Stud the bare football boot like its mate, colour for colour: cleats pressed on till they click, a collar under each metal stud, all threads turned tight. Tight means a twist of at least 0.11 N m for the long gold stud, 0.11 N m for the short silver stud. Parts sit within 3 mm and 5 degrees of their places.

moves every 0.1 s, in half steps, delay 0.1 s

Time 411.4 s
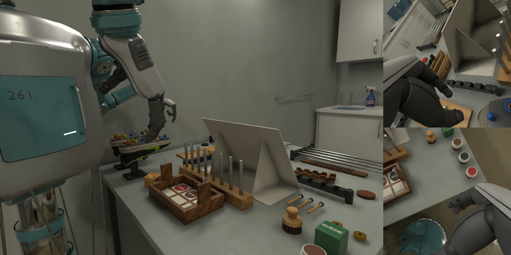C511 R472508347448565555570570483096t515488623i521606624m504606625e418478290 L469541532501600500400501508014t515474625i515432626m506457574e389515499

B497536485
B498525490
B499512495
hold
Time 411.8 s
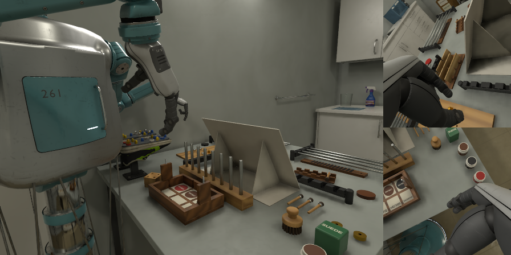C511 R477509359451565557569570480096t515488623i521606624m504606625e420478305 L483541544501600500401501512014t515474625i515432626m506457574e401515514

hold
hold
hold
hold
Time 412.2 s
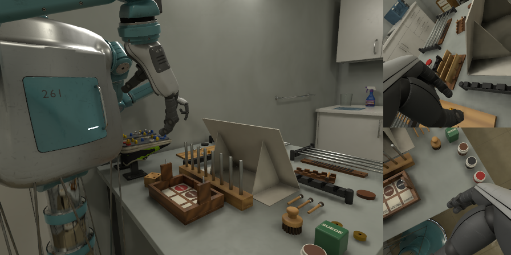C511 R477509358451565557569570480096t515488623i521606624m504606625e420478305 L483540543501600500401501512014t515474625i515432626m506457574e402515514

hold
hold
L517508511500496500500
L534520525500490500500
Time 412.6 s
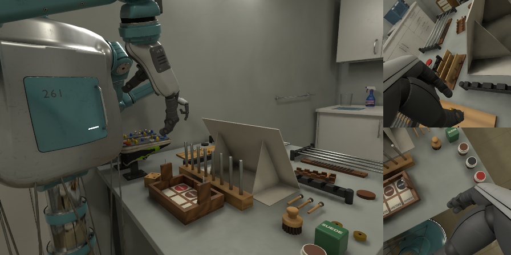C511 R477509359451565557569570480096t515488623i521606624m504606625e420478305 L483541543501600500401501512014t515474625i515432626m506457574e402515514

L549536534500474500500
L555550538500458500500
L557558539500448500500
L557560539502444500500
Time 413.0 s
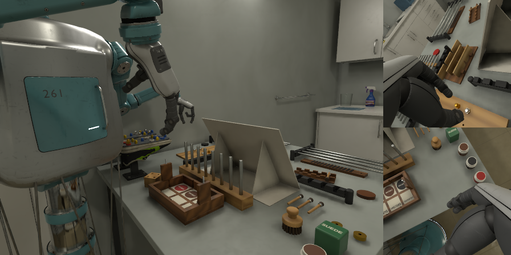C511 R477509359451565557569570480096t515488623i521606624m504606625e420478305 L492547550501600499400501495014t515474625i515432626m506457574e409517516

L557562539502442500500
L557562539502442500500
L555562538500442500500
L555564536500442500500
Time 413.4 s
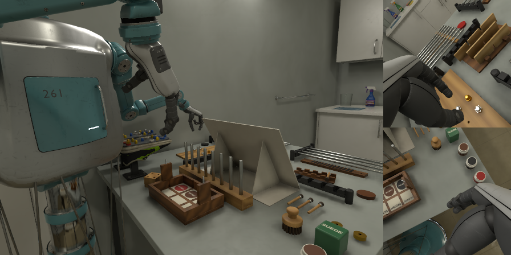C511 R477508359451565557569569480096t515488623i521606624m504606625e420478305 L504560558500600500410500456014t515474625i515432626m506457574e420523513

L553566536502440500500
L551570534502442500500
L543574529502446500500
L534574523500454500500
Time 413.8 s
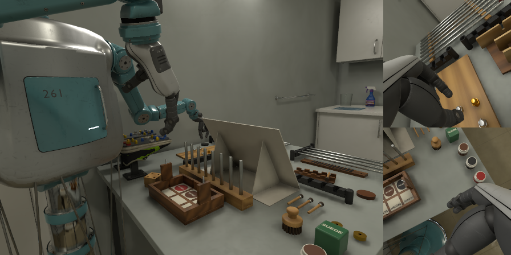C511 R477508359451565557569569480096t515488623i521606624m504606625e420478305 L515574566500600499436500423014t515474625i515432626m506457574e437528509

L523566514502470500500
L515552509502486500500
L506532503
L502510502500498500500
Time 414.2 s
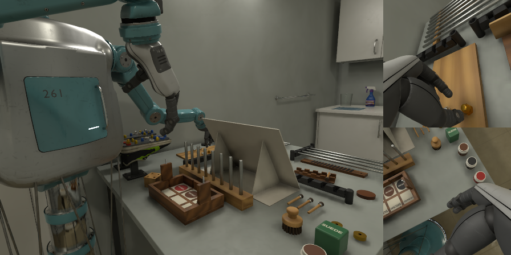C511 R477509359451565557569570480096t515488623i521606624m504606625e420478305 L520588569500600500455500411014t515474625i515432626m506457574e451527505

hold
hold
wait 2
L498502498
hold
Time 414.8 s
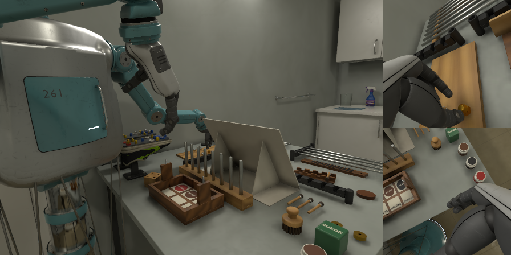C511 R477509359451565557569570480096t515488623i521606624m504606625e420478305 L520589569500600500456500410014t515474625i515432626m506457574e452527505

hold
hold
L500512500
L500522498
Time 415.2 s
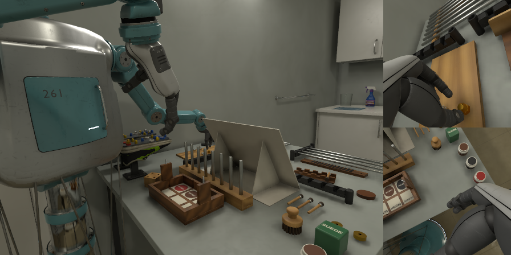C511 R477509359451565557569570480096t515488623i521606624m504606625e420478305 L520589569500600500456500410014t515474625i515432626m506457574e451527505

L502526498500502500500
L502524500
L500520500
L500514500
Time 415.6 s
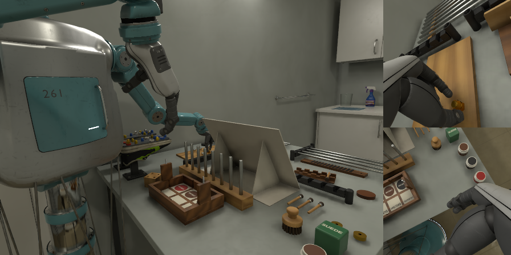C511 R477509359451565557569570480096t515488623i521606624m504606625e420478305 L520594569500600500455499411014t515474625i515432626m506457574e453527504

L500510500
L500506500
L500504500
hold
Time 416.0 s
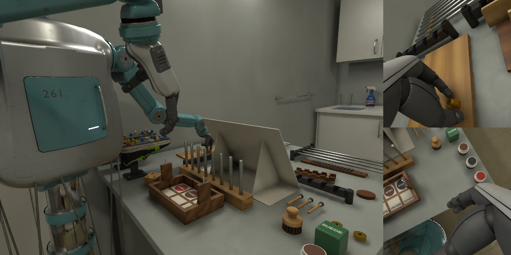C511 R477508359451565557569570480096t515488623i521606624m504606625e420478305 L520596569500600500455500411014t515474625i515433626m506457574e454527504

Lt500493500i500505500
hold
Li500506500
Lt500493499i500506499
Lt500493499i501506500
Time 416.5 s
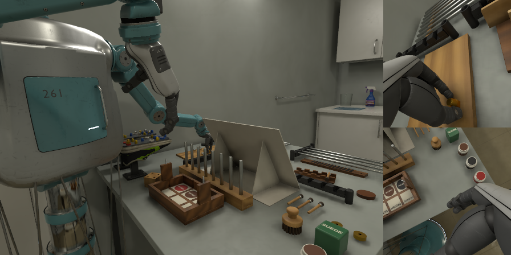C511 R477509359451565557569570480096t515488623i521606624m504606625e420478305 L520596569500600500455500411007t515469625i515437626m506456574e454526504

Lt500497499i500503499
Lt500492498i501508498m500500499
Lt501487496i502512496m500500497
Lt501486495i502513495
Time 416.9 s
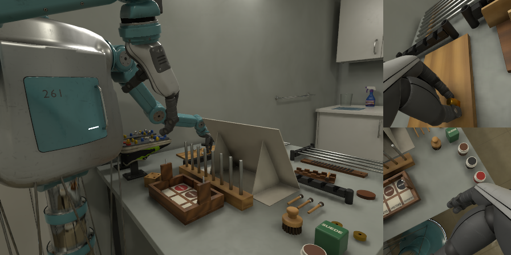C511 R477509359451565557569570480096t515488623i521606624m504606625e420478305 L520596569500600500455500411004t515467625i515439626m506456574e454526504

Lt502485495i503514495m500500497
Li502514495m500500497
Lm500500497
hold
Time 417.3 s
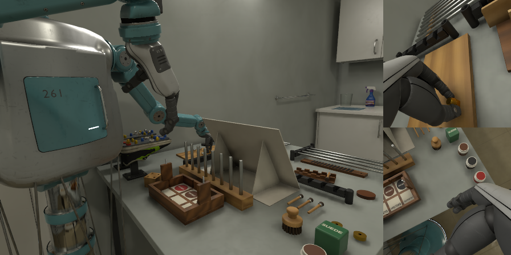C511 R477508359451565557569570480096t515488623i521606624m504606625e420478305 L520596569500600500455500411003t515466624i516440625m506456570e454526504

L500500500m500500497
L500496500
L500492500
L500484500m500500497
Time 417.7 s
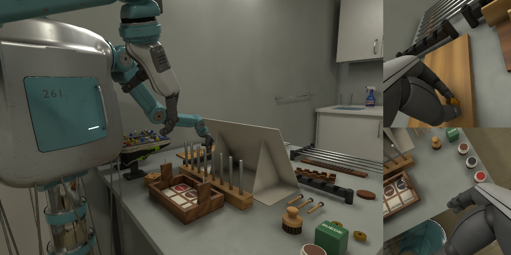C511 R477509359451565557569570480096t515488623i521606624m504606625e420478305 L520596569500600500455500411003t515466624i516440625m506456567e454527504

L500478500
L494466500
L486454501500498500500m500499498
L468442505500492500500
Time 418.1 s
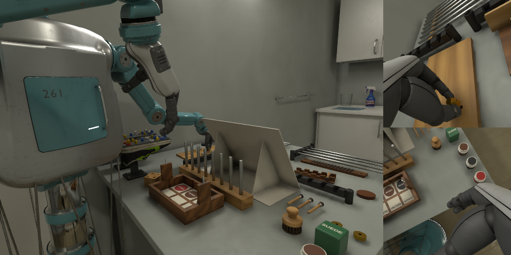C511 R477509359451565557569570480096t515488623i521606624m504606625e420478305 L520592569500600500455500411003t515466624i516440625m506456564e452527505

L450432506500486500500
L438426507500478500500
L432422508502472500500
L430420508502470500500
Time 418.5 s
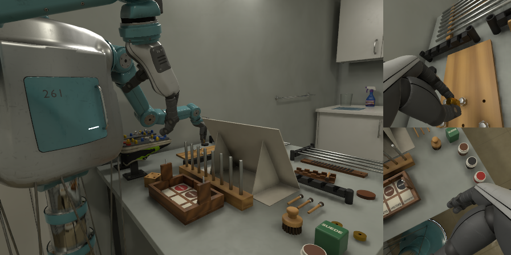C511 R477508359451565557569570480096t515488623i521606624m504606625e420478305 L511578570500600500464500407003t515466624i516440625m506455562e442530505

L430420508500470502500
L430422508500470502500
L430422508500468500500
L428424508500468500500
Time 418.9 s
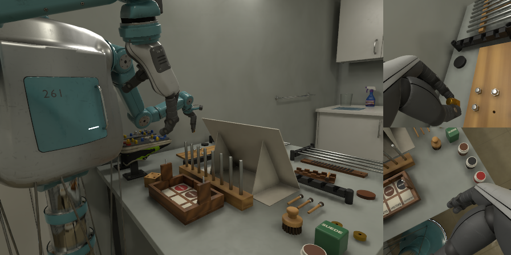C511 R477508359451565557569570480096t515488623i521606624m504606625e420478305 L496561572500600501484501401003t515466624i516440625m506455562e435531504

L428424508500470502500
L432432508500474502500
L438440507500480502500
L446462506500488502500
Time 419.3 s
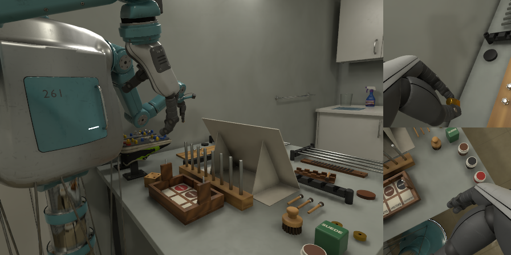C511 R477508359451565557569570480096t515488623i521606624m504606625e420478305 L481546573500600502505502400003t515466624i516440625m506455562e431530506

L456482506500494500500
L474496502
L490500501
L500502500500500502500
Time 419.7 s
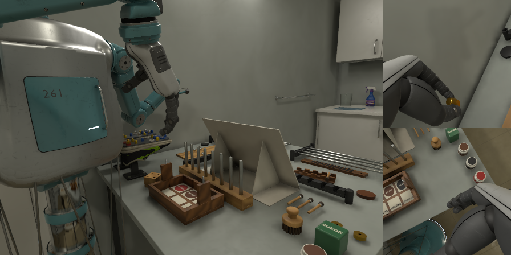C511 R477508359451565557569570480096t515488623i521606624m504606625e420478305 L472540574500600502511502401003t515466624i516440625m506455562e428530507

hold
hold
B500497501
B501488505
